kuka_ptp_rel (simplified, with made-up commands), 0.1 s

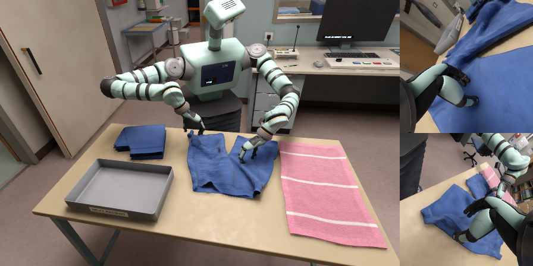R joints 50 89 -31 133 118 -75 12, 396 -230 88, -7 -15 -99, 41 90 -16, 48, tips 12 9 104, 17 70 105, 3 70 105. L joints 77 25 -48 72 104 -79 -13, 574 -47 14, 1 -3 -100, -9 100 -3, 35, tips 13 -15 104, 18 -63 105, 3 -63 105. Torso joints 156. Base. Camera 1143 -416 653, -77 22 -60, 32 95 -5

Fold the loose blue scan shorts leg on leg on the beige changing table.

R: PTP_REL {A1 -0.86, A2 -1.07, A3 -0.78, A4 -0.13, A5 -2.13, A6 0.54, A7 0.00}
R: GRIP(48.9)
L: GRIP(34.4)
